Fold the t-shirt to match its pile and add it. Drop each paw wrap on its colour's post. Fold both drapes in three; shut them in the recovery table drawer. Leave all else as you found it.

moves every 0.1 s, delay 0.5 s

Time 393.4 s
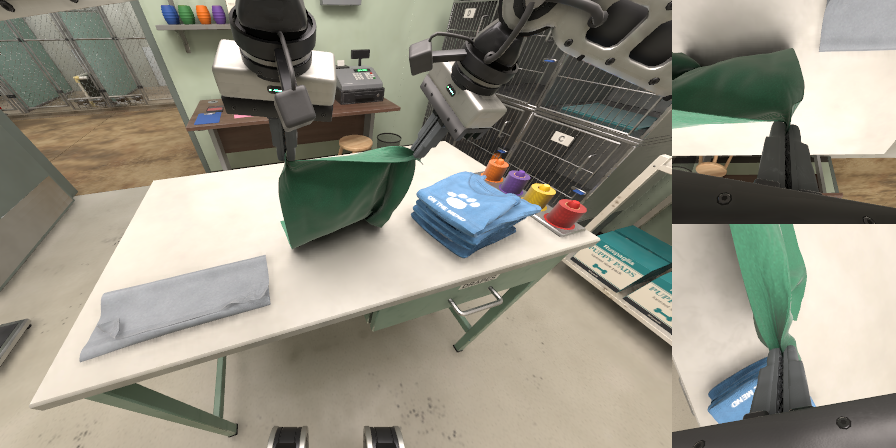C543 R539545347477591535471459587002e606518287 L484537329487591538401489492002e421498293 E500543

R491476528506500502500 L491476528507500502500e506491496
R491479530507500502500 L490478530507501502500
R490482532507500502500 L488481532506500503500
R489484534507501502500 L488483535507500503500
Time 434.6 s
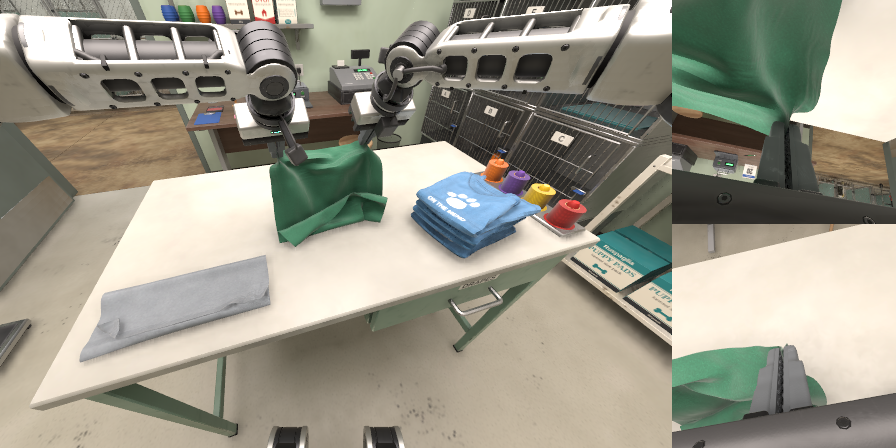C543 R519553380480578560595500531003e582507298 L471553364480578559405500468002e419510298 E500543

R497466508507500503500 L498466509507500502500
R496467508507500502500e494489497 L498466509507500502500e504487495
R497467509507500502500 L497468509507500502500e504487494
R497467509507500502500 L496467509507500502500
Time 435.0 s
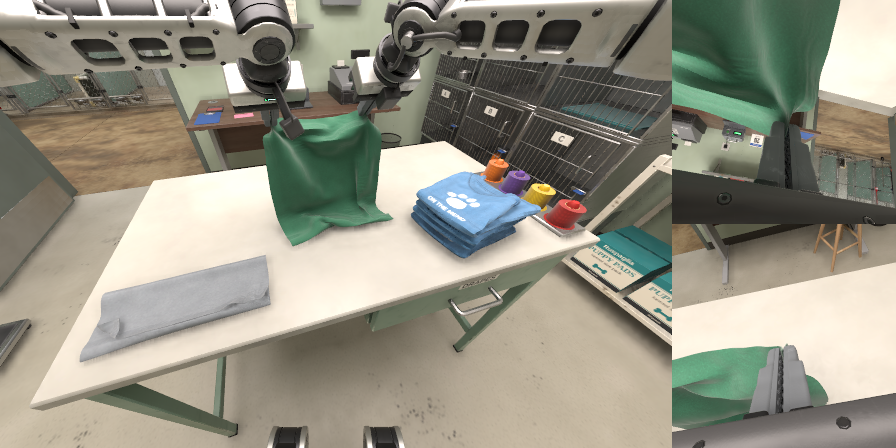C543 R518538384477568570595500532003e582503296 L470538368476567570405500468002e419503295 E500543

R497467509507500502500 L497467510507500503500
R497467510507500502500 L497467510507500503500
R497468510507500503500 L497468509506500502500
R497475508505500502500 L497475508505501502500
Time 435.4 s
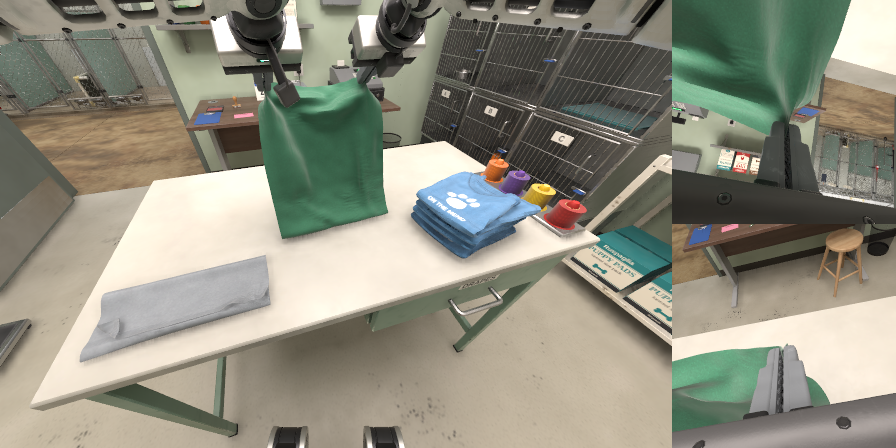C543 R516523388475559577595500531003e581499294 L469523372474559577405500468002e421499294 E500543

R498483506504500501500 L498483506504501501500
R498491503 L499491503
hold
hold
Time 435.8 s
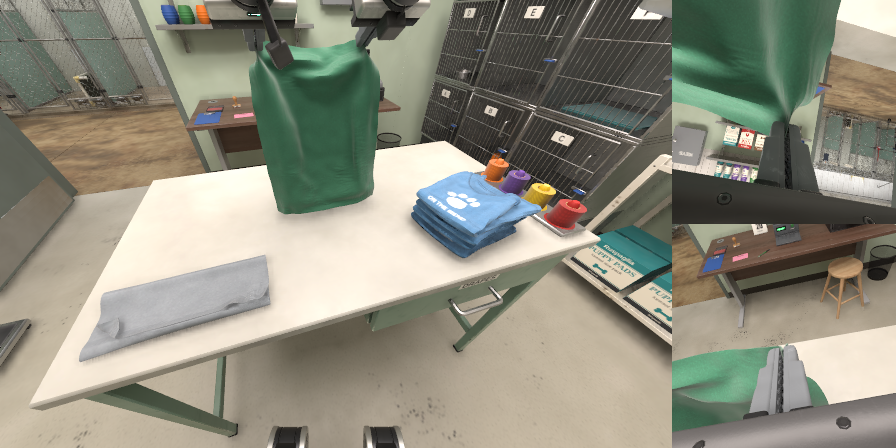C543 R515508392473550582595500532003e578496294 L467508376472550582405500468002e423494292 E500543

hold
hold
hold
hold
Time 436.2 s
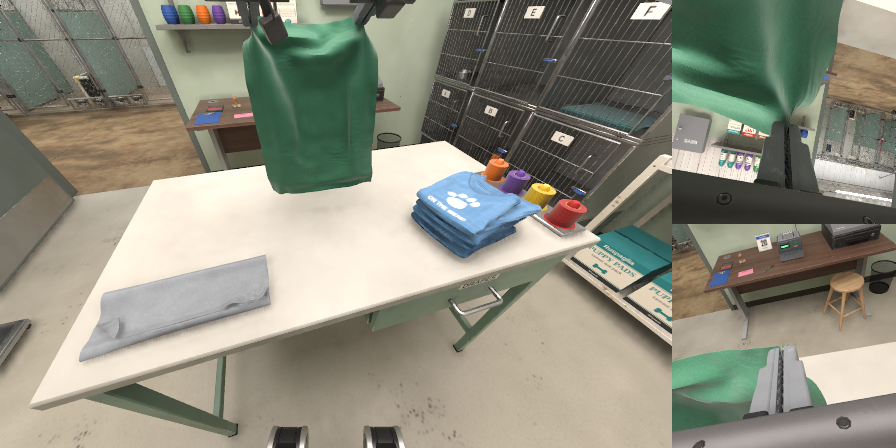C543 R514502394472545585595500532003e575495294 L466502378472546585405500469002e424493291 E500543

hold
hold
hold
hold
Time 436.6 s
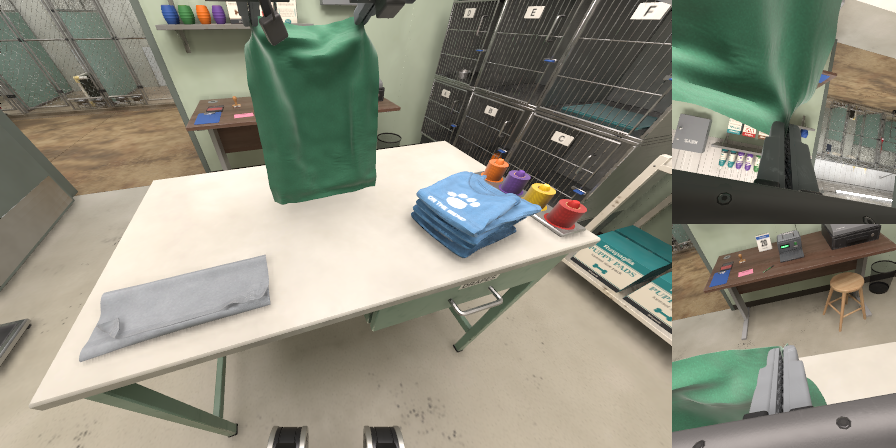C543 R514502394472545585595500532003e575495294 L467502378472546585405500469002e424493291 E500543

hold
hold
hold
hold
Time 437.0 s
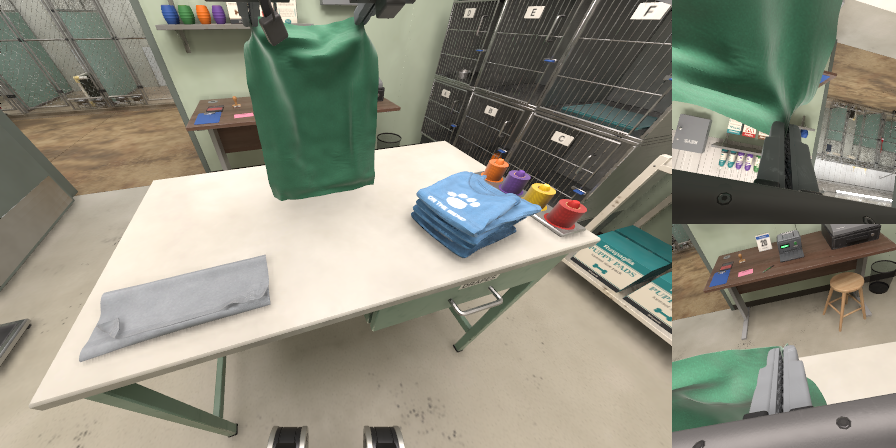C543 R514502394472545585595500532003e575495294 L467502378472546585405500469002e424493291 E500543

hold
hold
hold
hold
